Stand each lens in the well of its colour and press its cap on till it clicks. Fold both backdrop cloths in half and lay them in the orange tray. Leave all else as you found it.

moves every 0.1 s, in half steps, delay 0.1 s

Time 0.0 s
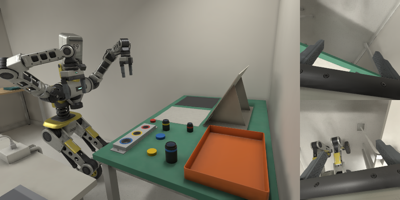C515 R401543459500600500471500404110e332503446 L457532543500600500529500596110e421494603

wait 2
R500502500e500496498 L500502500e502496502
Re499492496 Le503490505
Re499490494 Le505484507
Re499486492 Le505480507
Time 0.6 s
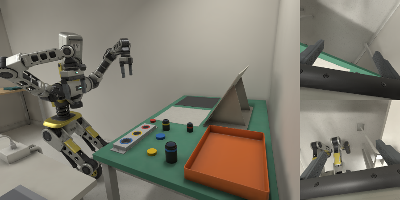C515 R401543459500600500471500404110e332501445 L457532543500600500529500596110e421492604

Re497484492 Le507476509
Re497480492 Le507474509
Re499478492 Le507470509
Re499476490 Le509468509
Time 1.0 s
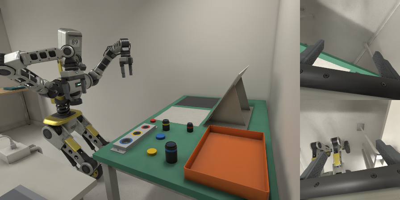C515 R401543459500600500471500404110e332497443 L457532543500600500529500596110e423486606

Re499476490 Le509468509
Re499476490 Le509470507
Re499476490 Le509470505
Re501474492 Le509468505
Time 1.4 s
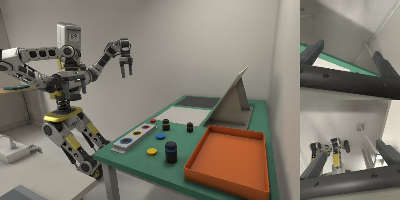C515 R401543459500600500471500404110e332491441 L457532543500600500529500596110e425479608

Re501474492 Le510468503
Re501474492 Le510470503
Re501476494 Le508472503
Re501478494 Le506476501
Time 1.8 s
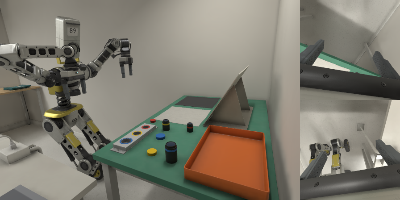C515 R402543459500600500471500404110e332487440 L457532543500600500529500596110e426474608

Re501482494 L500498500e506480501
R500498500e501486496 Le506484501
Re500490498
hold
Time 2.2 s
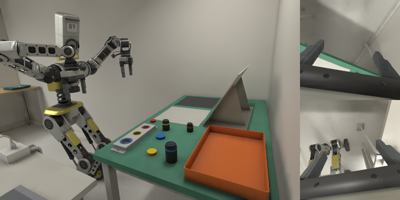C515 R401543459500600500471500404110e332483439 L457532543500600500529500596110e427469609

hold
hold
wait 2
L504498499498502498500
L511500495497506494500
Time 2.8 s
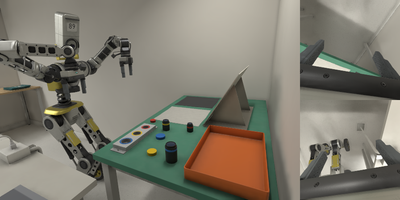C515 R401543459500600500471500404110e333482439 L457532543500600500529500596110e428469609

L516500490493510491500
L522500487490516486500
L530498484488520482500
L537496481485524478500
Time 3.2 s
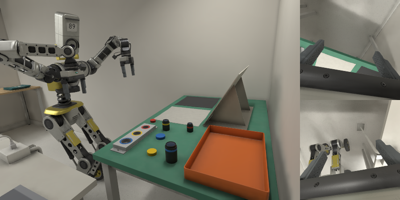C515 R402543459500600500471500404110e333482439 L462532541509599494539502592110e428469610

L540492475484530473500
L543484470482534467500
L545478466481538463500
L546470462480544457500
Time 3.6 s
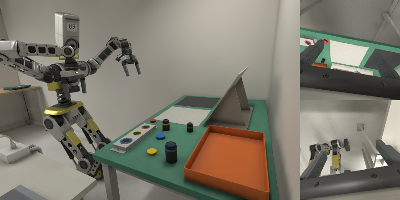C515 R402543459500600500471500404110e333482439 L471530535527593477560502580110e429470614

L545458456481550451500
L539446453481552445500
L529438452482554439500
L517430452483558435500
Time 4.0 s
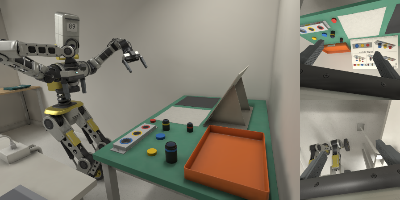C515 R402543459500600500471500404110e333482439 L480519525547573450584482552110e430472620

L505422452483558431500
L488418456484558425500
L469418461487558421500
L452418467489558418500e508520529
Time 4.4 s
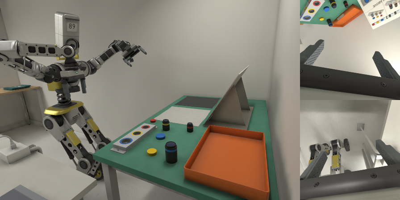C515 R402543459500600500471500404110e333482439 L478500514547534419573433514110e431476628

L437426475490558416500
L423438485490556414500
L410450495490556412500
L398464506492556410500
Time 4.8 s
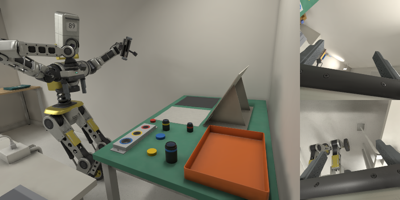C515 R402543459500600500471500404110e333482439 L462486510519505402518402498110e432481634

L389484517493556408500
L387504529493556408500e502526529
L390524539495556408500e502528527
L396542550497554409500e500526526
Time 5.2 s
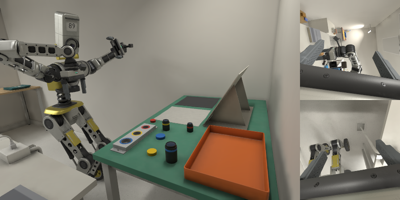C515 R402543459500600500471500404110e333482439 L437486516478502403449414509110e432486640

L407560560498554411500e498522526
L424576568500556413500e499524524
L439586574501554417500e497522520
L457594577505552422500e495518522
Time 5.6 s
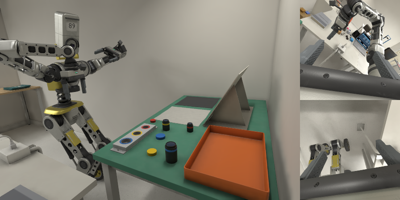C515 R402543459500600500471500404110e333482439 L420499529452524416417456535110e432490645

L475596581509552424500e495516520
L494596584512550427500e496518518
L510590584515546433500e493516519
L521584582519542438500e494514517
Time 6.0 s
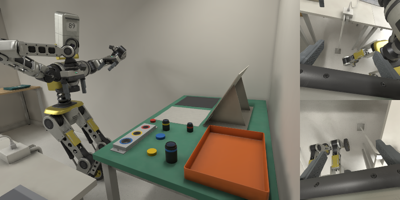C515 R401543459500600500471500404110e333482439 L416523549448564443427503569110e430495651

L531574581520538442500e492510517
L540562578521536448500e494512515
L544552575523532453500e494512513
L547544571524528459500e494510513
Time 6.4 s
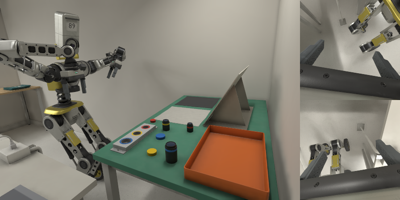C515 R402543459500600500471500404110e333482439 L424537567467589467453515587110e428498655

L545534567523524463500e494512511
L542524560523520467500
L539518552520518473500
L534512545517514476500
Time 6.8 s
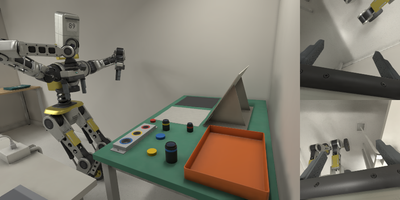C515 R401543459500600500471500404110e333482439 L434543581487598487472509596110e426500658

L529508540517510482500e497508506
L524504532514508486500e499508504
L517502523510506489500e500506500
L510500516507504493500
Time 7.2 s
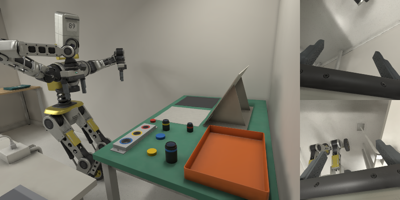C515 R402543459500600500471500404110e333482439 L439544588498600498479502598110e426502659

L505502509505502497500
hold
L500500500
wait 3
R498500500
R497500495500504500500
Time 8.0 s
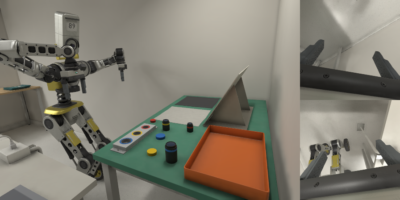C515 R402543459500600500471500404110e333482439 L440545589500600500480500598110e426502659

R493498493502508498500
R491498491502510498500
R488500486502514498500e480508499
R484500486502516498500e474512498
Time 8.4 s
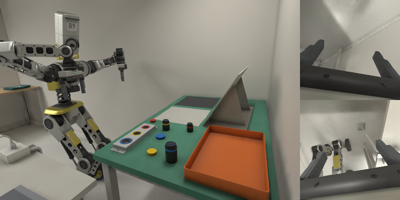C515 R400543457501600501466502406110e330484438 L439545589500600500480500598110e426502659

R482502485505518497500e472520496
R482504485506520497500e472522496
R484504488508522497500
R483508492508522499500
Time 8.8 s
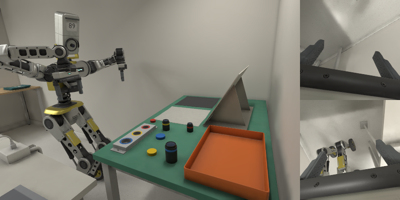C515 R396543454504600505451507413110e322490437 L439544589500600500480500598110e426502659

R482510496508522499500e477538493
R486512500510522497500e475540494
R490514503512520498500e483546494
R495516509514518500500e491552491
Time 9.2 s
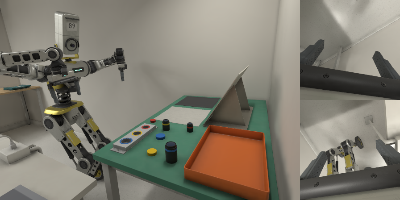C515 R393546453507599513438514423110e318499435 L439545589500600500480500598110e426502659

R500516516514516500500e499554490
R503516523514514500500e505552491
R508516527512512502500e514550490
R514514532512508502500
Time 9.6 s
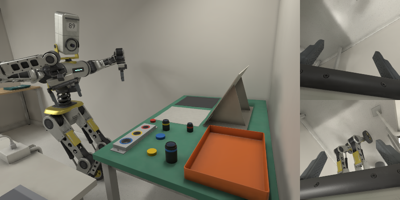C515 R393549457509597522429522433110e319511433 L439544589500600500480500598110e426502659

R517510535510506503500e532546490 Le498500500
R519506537508504503500e542544492
R524502542506500503500e548534491
R522502542503498505500e549522493
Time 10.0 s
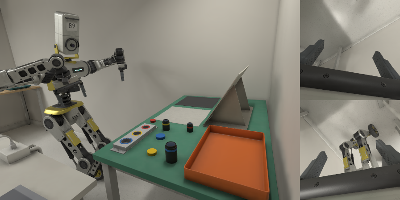C515 R397551465507596529426524437110e327520431 L439545589500600500480500598110e426502659

R523496540499498504500e553516495
R521494539495498503500e557510498
R521492537492496503500e555500498
R518490533489496505500e557492500
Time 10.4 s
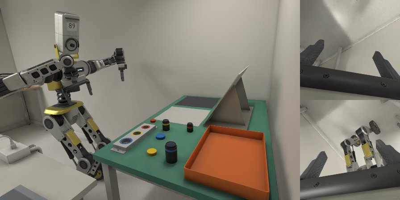C515 R402551474504596527426521436110e340522431 L440544589500600500480500598110e426502659

R516490529489496505500e552490501
R515490526488496502500e546482502
R513488522486496502500e546480504
R510488518486498502500e540478506
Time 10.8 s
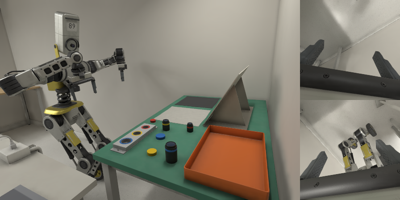C515 R405548480501599517428512432110e351519431 L440544589500600500480500598110e426502659

R508490513488500500500e534476505
R507490511488500500500e527476506 Le500504500
R505490509488498500500e525476508
R505492507488498500500e520478505
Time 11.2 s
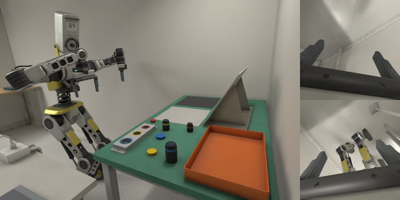C515 R407546483500600507428504430110e358513433 L439545589500600500480500598110e426502659

R504494503492500499500
R504494503494500499500
R502498502496500499500
R500500500
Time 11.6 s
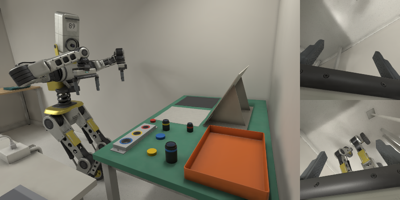C515 R408544484500600500429500430110e360511434 L439544589500600500480500598110e426502659

hold
hold
hold
R502506500500502500491 L498502486500498500493
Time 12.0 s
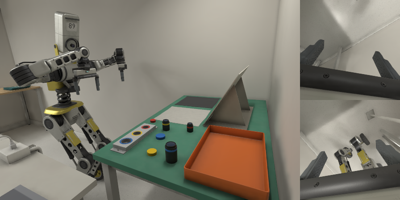C515 R407545484500600500429500430110e360511434 L440545589500600500480500598110e426502659

R505512497500504500469 L495502465500498500476
R505520493500504502500 L490504440500496500500
R507526491500506500485 L485504421500494500481
R509530491500506500500 L482506411500494498500e540474419
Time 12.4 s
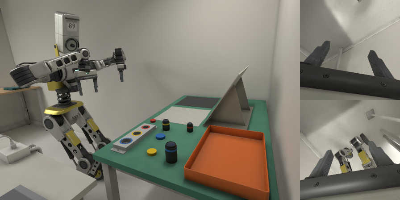C515 R408548483500600500427500432066e360513434 L438545580500600500477500597072e433499648

R510530489500506500493 L483506407498492498485
R509530491500508500500 L484506411498492500500
R509528493500508500497 L485506419500494500493
R507520493 L488504438500496500500
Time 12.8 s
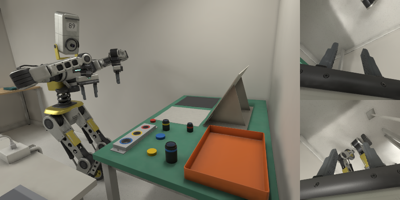C515 R410554481500600500424500436057e359515433 L435546562500600500472500596052e439496634

R503512494500502500500 L493502461
R502506498 L499500482498498500500
hold
L500500500
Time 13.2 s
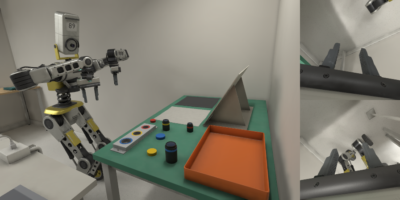C515 R411557480499600500422499437054e359516433 L433547552500600500470500595045e441495624

hold
B501500501
B506500508
B515500522
L502502502 B525501538
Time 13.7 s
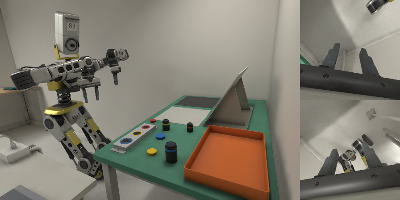C515 R414557481500600500423500436054e366516433 L435547553501600500468500595045e442495626

R504500503 L504502503 B535502551
B541502561
B545502566
B546503568
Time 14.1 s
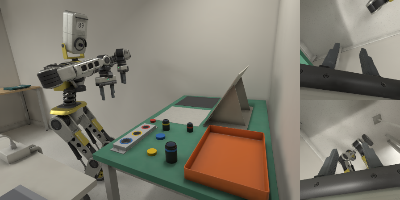C515 R442557491500600500435500424054e406516436 L451547565501600500453500588045e446495639

R502500500 B544503566
L500500502 B540503560
R498500500 B534502550
B525501537
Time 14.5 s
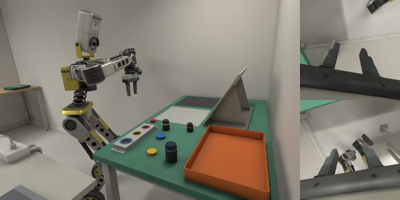C515 R473557508499600500451499413054e446516446 L467547583500600500437500577045e447495654

B514500522
R496498497 B506500506
L499498496 B506500491
R498500498 B515500477
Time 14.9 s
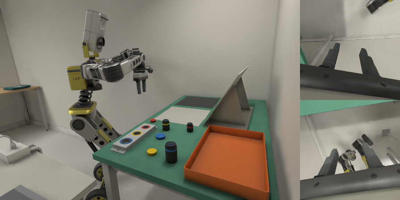C515 R481557514499600499455499410054e454516449 L471547588500600500433500574045e449495656

B526499464
B536498452
R502502498 B543498442
B548497435
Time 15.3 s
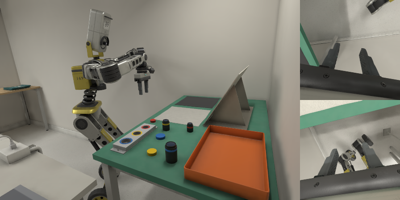C515 R486557505500600500447500415054e452516443 L484547580501600500440500580045e468495650

R500500498500502500500 L500502498 B552497431
L500500498500502500500 B553497428
B553497428
B550496432
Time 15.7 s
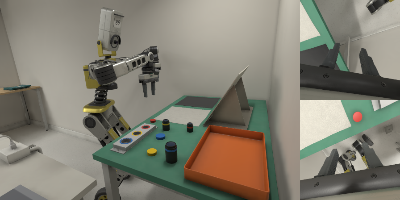C515 R496557483500600500427500431054e447516429 L512547556500600500462500593045e518495625

B545497438
L498500500 B539498446
B532499457
R500500502 B523499469
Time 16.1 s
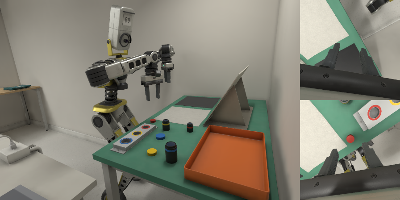C515 R500557466500600500417500444054e443516423 L527547535500600500478500598045e540495606

B512499482
hold
R500498502500498500500 L499498504500498500500
hold
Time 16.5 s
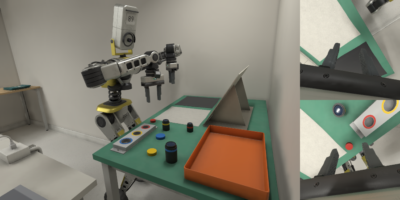C515 R500557459500600500414500450054e441516420 L532547527500600500484500599045e550495597

hold
hold
hold
R513506492 L505494505500498500500
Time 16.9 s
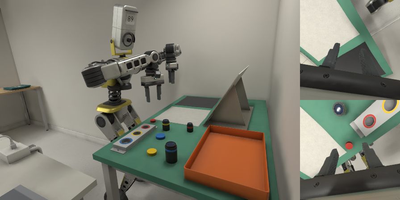C515 R500557460499600500414500449054e442516420 L532547528500600500483500599045e549495598

R531512480500498500500 L513488508500496500500
R551520469 L520482513500494500500
R566526459500498500500 L526478518500492500500
R575530452500496500500 L531474521500490500500
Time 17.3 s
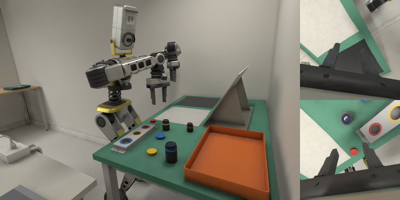C515 R511561453499600500415499448054e447518421 L536543530500600500479500598045e549494601

R580532449498496498500 L533470523500490500500
R582532447498496498500 L533470523500490500500
R582532449500496500500 L531470523500490500500
R578530450500496498500 L529472520500490500500
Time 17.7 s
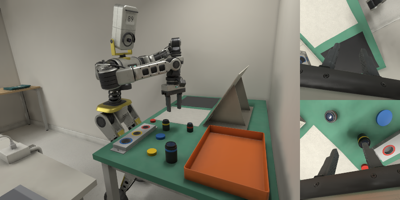C515 R529568442499600501417499445054e460521425 L543536536500600500471500596045e548493607

R569528455498496498500 L527474520500490500500
R553520465 L522480515
R535512479 L515488510502496500500
R518506488
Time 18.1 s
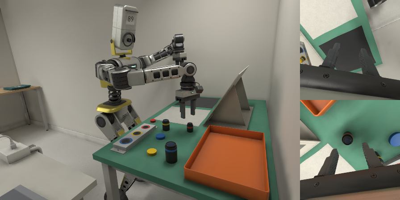C515 R541573435499600500417500444054e469522430 L548532539500600500466500594045e547492610

hold
L500500500
hold
R500502500
R500514502500498500500
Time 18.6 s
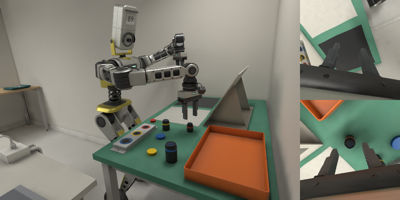C515 R542573434500600500418500443054e469522430 L548532539500600500466500594045e547492610

R499528504
R499542504
R499550504
R498544502
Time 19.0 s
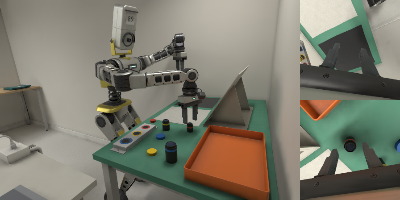C515 R541582435500600500418500443054e469526431 L548532539500600500466500594045e547492610

R500530500
R500516500
hold
hold
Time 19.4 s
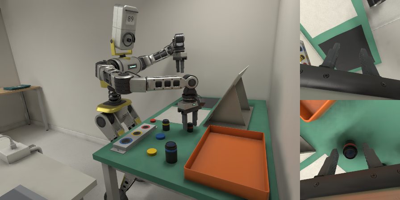C515 R541586435500600500418500443054e469528431 L548532539500600500466500594045e547492610

R500500500500500500460
R500500500500500500460
R500500500500500500460
R500500500500500500490
R500496500500500500490
